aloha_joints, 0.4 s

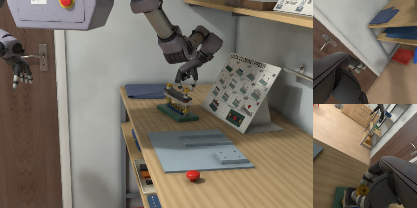R joints 37 17 62 51 -107 -96, 540 -321 145, 0 0 -100, -12 99 0, 22, tips 15 29 124, 22 66 125, 5 65 125, -12 43 56, -28 40 50. L joints -34 33 137 11 -63 26, 320 340 175, 0 0 -100, -100 0 0, 96, tips 15 12 123, 26 -105 124, 5 -106 125, -16 -106 122, -40 -102 103. Torso joints 605. Base. Camera -1298 -578 589, 94 20 -27, 21 -98 1
[-0.592, 0.573, 2.388, 0.199, -1.108, 0.457, 1.00, 0.015, 0.012, 0.123, 0.026, -0.105, 0.124, 0.005, -0.106, 0.125, -0.016, -0.106, 0.122, -0.040, -0.102, 0.103, 0.650, 0.292, 1.079, 0.885, -1.868, -1.672, 0.23, 0.015, 0.029, 0.124, 0.022, 0.066, 0.125, 0.005, 0.065, 0.125, -0.012, 0.043, 0.056, -0.028, 0.040, 0.050, 0.605, 0.000, 0.000, 0.000]

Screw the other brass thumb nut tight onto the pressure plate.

[-0.592, 0.573, 2.388, 0.198, -1.108, 0.457, 1.00, 0.015, 0.012, 0.123, 0.026, -0.105, 0.124, 0.005, -0.106, 0.125, -0.016, -0.106, 0.122, -0.040, -0.102, 0.103, 0.655, 0.287, 1.040, 0.873, -1.844, -1.698, 0.08, 0.015, 0.045, 0.120, 0.021, 0.057, 0.122, 0.005, 0.056, 0.122, -0.012, 0.043, 0.056, -0.028, 0.040, 0.050, 0.605, 0.000, 0.000, 0.000]
